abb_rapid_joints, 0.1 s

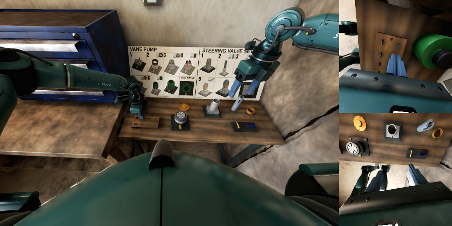R joints 118 61 -112 107 -76 89 -148, 430 -295 244, -1 1 -100, 21 -98 -1, 70. L joints 95 23 -124 85 -81 59 -37, 492 130 35, -1 0 -100, 100 -9 -1, 2. Torso joints 428. Base. Head -3 51. Camera 105 -4 530, 63 -3 -78, -5 -100 0
T_ROB_R: MoveAbsJ [117.8,60.8,-112.0,107.4,-75.9,88.5,-148.3], vmax, fine, tool0;
T_ROB_R: g_MoveTo 69.9;
T_ROB_L: MoveAbsJ [95.2,23.5,-124.4,85.4,-81.2,58.5,-37.5], vmax, fine, tool0;
T_ROB_L: g_MoveTo 1.9;
Set_torso [427.9];
Set_base [0.0,0.0,0.0];
Set_head [-2.6,50.8];

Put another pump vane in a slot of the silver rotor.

T_ROB_L: MoveAbsJ [95.9,23.5,-124.0,85.7,-80.8,59.2,-38.0], vmax, fine, tool0;
T_ROB_L: g_MoveTo 0.0;
